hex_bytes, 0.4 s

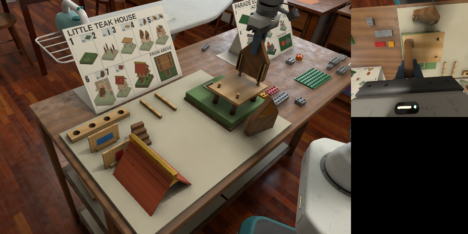R 290 413 833, 0 100 1, -73 0 -68, 18. Base. Camera 651, 3 66 75, 100 -5 0

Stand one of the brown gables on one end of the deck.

7FA7FE85D7EB81281CFFF800800800
